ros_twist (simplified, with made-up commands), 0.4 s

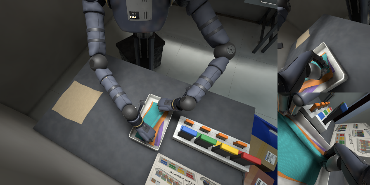R 646 53 37, 24 -10 -97, 39 92 0, 0, tips 14 39 125, 24 49 125, 4 49 126, -10 43 56, -22 42 50. L 463 153 38, 1 0 -100, 40 92 0, 0, tips 14 -43 123, 23 -55 125, 6 -56 124, -10 -43 56, -22 -42 51. Base. Camera 820 71 891, -47 -9 -88, -7 100 -6

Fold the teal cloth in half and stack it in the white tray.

right_twist: {linear: {x: 0.000, y: 0.000, z: 0.000}, angular: {x: 0.00, y: 0.00, z: 0.00}}
right_gripper: {position: 0.010}
right_thumb: {thumb_x: -0.005, thumb_y: -0.071, thumb_z: 0.018}
right_index: {index_x: 0.010, index_y: 0.053, index_z: 0.012}
right_middle: {middle_x: 0.002, middle_y: 0.058, middle_z: 0.012}
right_ring: {ring_x: 0.000, ring_y: -0.007, ring_z: 0.018}
right_little: {little_x: 0.001, little_y: -0.008, little_z: 0.017}
left_twist: {linear: {x: -0.001, y: 0.000, z: -0.001}, angular: {x: 0.00, y: 0.00, z: 0.00}}
left_gripper: {position: 0.011}
left_thumb: {thumb_x: -0.005, thumb_y: 0.057, thumb_z: 0.015}
left_index: {index_x: 0.006, index_y: -0.038, index_z: 0.009}
left_middle: {middle_x: 0.001, middle_y: -0.030, middle_z: 0.009}
left_ring: {ring_x: 0.000, ring_y: 0.006, ring_z: 0.021}
left_little: {little_x: 0.001, little_y: 0.007, little_z: 0.014}
cmd_vel: {linear: {x: 0.000, y: 0.000}, angular: {z: 0.000}}
